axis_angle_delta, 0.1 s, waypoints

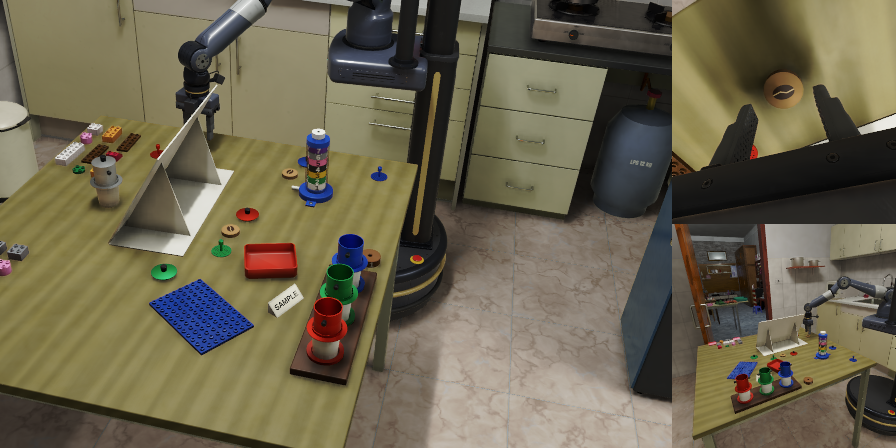R 482 470 832, 0 0 -100, -97 23 0, 56. Base. Camera -82 2259 1813, 8 -82 -57, -99 -13 5

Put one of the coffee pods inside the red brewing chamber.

position: 0.0 0.0 -2.0; rotation: -0.41 -0.07 0.91 1.0
base: 0.0 0.0 0.0
